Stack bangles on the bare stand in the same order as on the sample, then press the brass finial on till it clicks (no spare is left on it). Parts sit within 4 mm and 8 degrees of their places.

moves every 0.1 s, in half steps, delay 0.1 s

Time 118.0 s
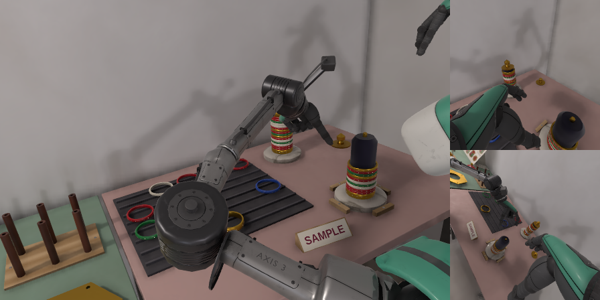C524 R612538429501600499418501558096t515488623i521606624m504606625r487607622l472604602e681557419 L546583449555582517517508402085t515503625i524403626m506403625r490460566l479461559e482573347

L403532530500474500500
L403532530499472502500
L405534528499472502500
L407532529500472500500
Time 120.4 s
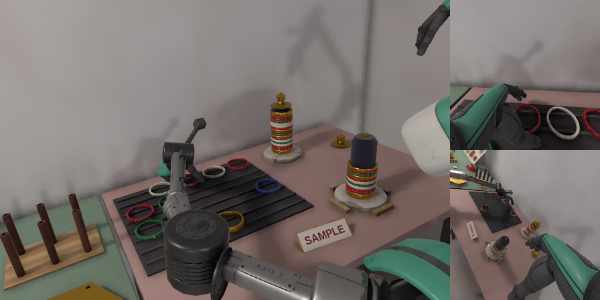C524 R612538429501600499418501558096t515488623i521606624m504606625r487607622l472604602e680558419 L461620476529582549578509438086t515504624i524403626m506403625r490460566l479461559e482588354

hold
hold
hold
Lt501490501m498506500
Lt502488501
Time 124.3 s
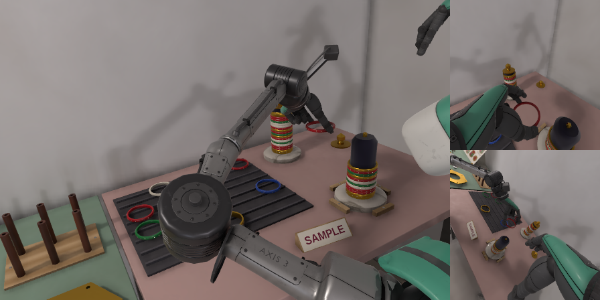C524 R612538429501600499418501558096t515488623i521606624m504606625r487607622l472604602e681558419 L552577448556581516516508402066t518487626i524403626m503409625r490460566l479461559e484570349

L597496470500516500500
L582498474501510498500
L561500481
L534500489e511484505
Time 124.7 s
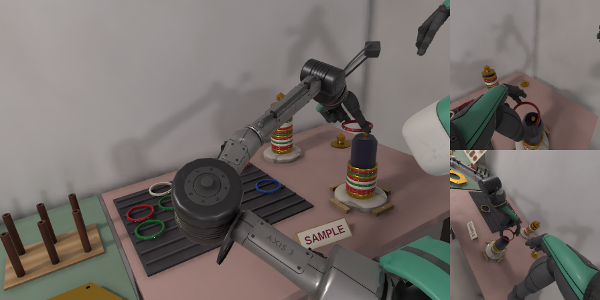C524 R612538429501600499418501558096t515488623i521606624m504606625r487607622l472604602e681557419 L572576442557581511507509401066t518487626i524403626m503409625r490460566l479461559e488567355

hold
hold
L498498499
hold
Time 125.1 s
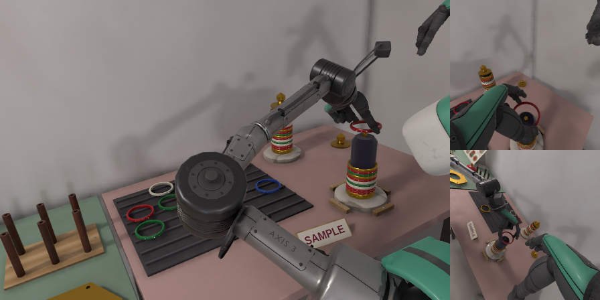C524 R612538429501600499418501558096t515488623i521606624m504606625r487607622l472604602e681557419 L574576441557581511507509401066t518487626i524403626m503409625r490460566l479461559e489565355

hold
L501514498
L500530500
L500546500
L498558499
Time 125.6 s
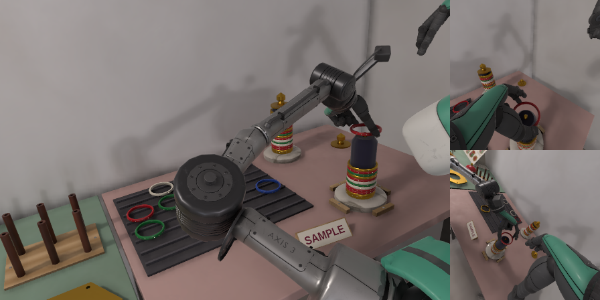C524 R612538429501600499418501558096t515488623i521606624m504606625r487607622l472604602e681557419 L574580441557581511507509401066t518487626i524403626m503409625r490460566l479461559e488568354

L501570498
L501574498e487522494
L501560498
L501540498
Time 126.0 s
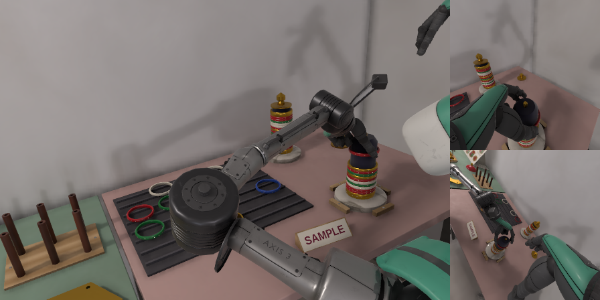C524 R612538429501600499418501558096t515488623i521606624m504606625r487607622l472604602e681557419 L574595441557581511507509401066t518487626i524403626m503409625r490460566l479461559e485572354

L501520498
hold
L500500500
hold
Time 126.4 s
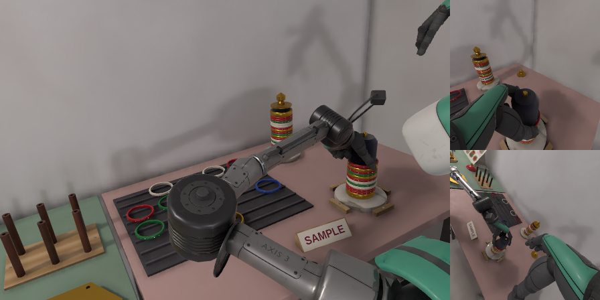C524 R612538429501600499418501558096t515488623i521606624m504606625r487607622l472604602e681557419 L574599441557581511506509401066t518487626i524403626m503409625r490460566l479461559e485574354

Lt499496500m500504500
Lt500499500m500501500
L500498500t500501500m500499500
L498490499t500501500i500498500m500499500
L494480498t500502500i500497500m500498500
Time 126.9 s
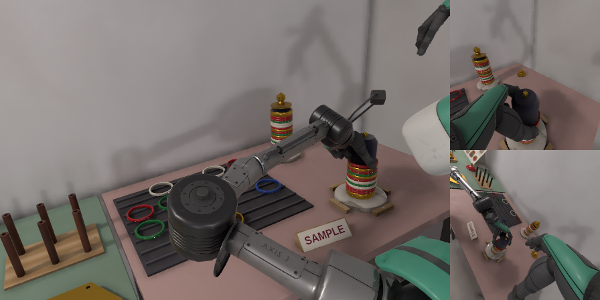C524 R612538429501600499418501558096t515488623i521606624m504606625r487607622l472604602e681557419 L574599441557581511507509401067t518488626i524403626m502408625r490460566l479461559e485574354

L492458498t500503500i500497500m500497500
L490436499t500504500m500497500
L486418505t498509500m502496500e509472496
L478418511t498510499i500502500m503497500
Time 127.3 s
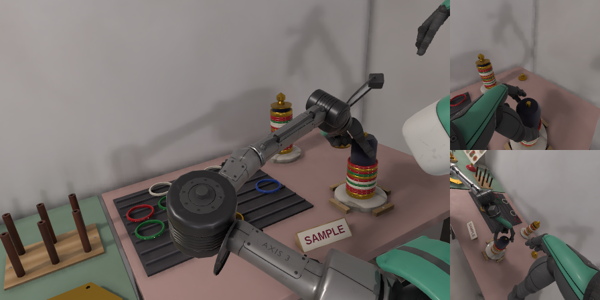C524 R612538429501600499418501558096t515488623i521606624m504606625r487607622l472604602e681557419 L571586442557581511507509401076t518493626i524399626m503405625r490460566l479461559e486570353

L452448524500498500500t498509499i500503500m503498500
L423486539500492500500t498506499i500503500
L407514545500486500500t499504499
L407524543500480500500t499502499e486516484
